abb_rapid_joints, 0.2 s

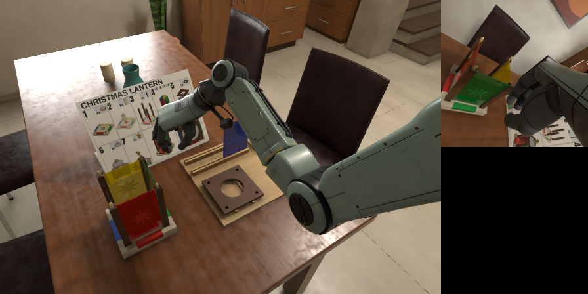R joints -49 19 88 37 -83 -69, 350 519 254, 8 16 -98, -49 87 11, 17, tips 19 38 148, 31 74 150, 8 74 150, -13 48 79. Torso joints 823. Base. Camera -152 191 809, 68 26 -69, 37 -93 1
MoveAbsJ [-49.4,19.0,88.0,37.2,-83.3,-68.8], vmax, fine, tool0;
g_MoveTo 16.6;
Set_thumb [19.1,38.4,148.3];
Set_index [30.6,73.9,149.7];
Set_middle [8.3,74.3,149.6];
Set_ring [-13.3,48.1,79.2];
Set_torso [823.2];
Set_base [0.0,0.0,0.0];

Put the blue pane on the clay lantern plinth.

MoveAbsJ [-44.8,18.4,88.3,33.2,-79.2,-59.7], vmax, fine, tool0;
g_MoveTo 16.8;
Set_thumb [19.0,38.2,148.3];
Set_index [30.6,74.1,149.7];
Set_middle [8.2,74.2,149.3];
Set_ring [-13.3,48.0,79.2];
Set_base [0.2,0.0,0.0];
